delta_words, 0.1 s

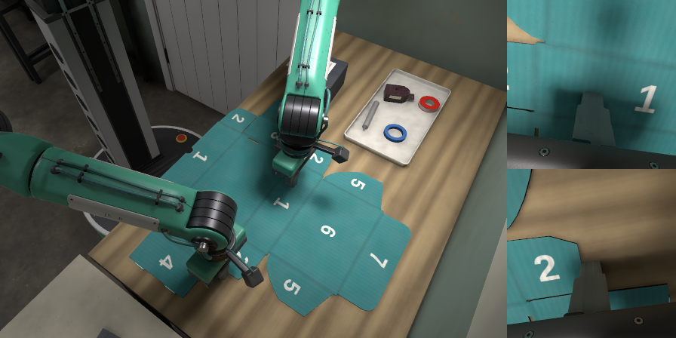R -67 709 270, 1 100 -1, -58 -1 -82, 0. L 83 707 486, 0 100 0, -58 0 -82, 0. Base. Camera 1502, -1 81 59, 100 1 0

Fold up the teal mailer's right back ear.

R right 6 up 20 away 7 tipaway 1 tipright 1 L left 1 down 7 tipaway 0 open 1 B500500500
